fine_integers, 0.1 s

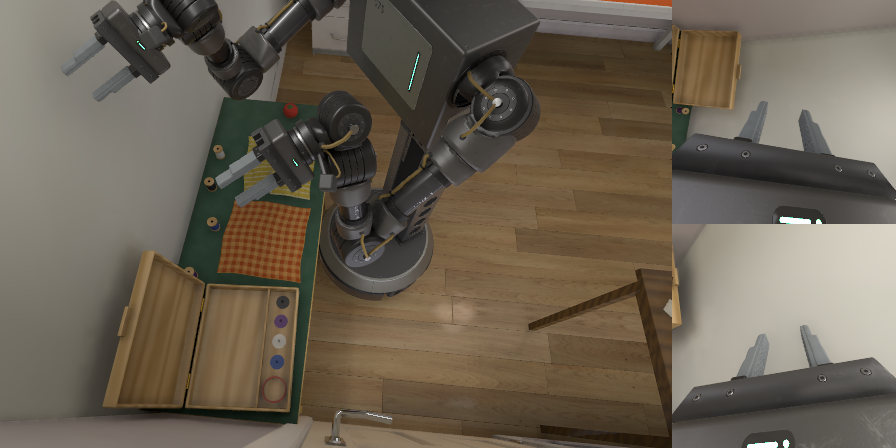R 685 -96 669, 95 9 -29, 30 -26 92, 45. L 558 165 604, 96 -2 -28, 27 -29 92, 45. Base. Camera 592 509 1155, -24 -35 -91, -86 51 3
68458,-9594,66889,16181,13260,12907,4531,55842,16497,60446,16609,12199,12224,4463,0,0,0

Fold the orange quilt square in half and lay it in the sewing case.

68360,-9405,65670,16189,13272,12893,4531,56091,16444,59357,16826,12288,11959,4463,2,0,-1
